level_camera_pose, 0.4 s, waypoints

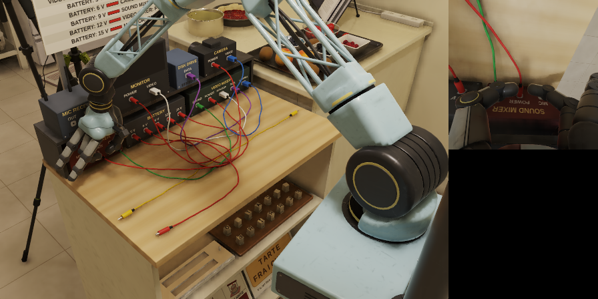R -360 773 1044, -15 99 9, -65 -3 -76, 15, tips 0 -21 157, 30 125 157, 0 18 160, -30 125 157. Camera 832, 0 59 81, 100 0 0
R410693511485599509435497424015t500500500i500500500m500500500r500500500

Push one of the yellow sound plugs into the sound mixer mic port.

R427668508486599509432497427015i500499501m500501500
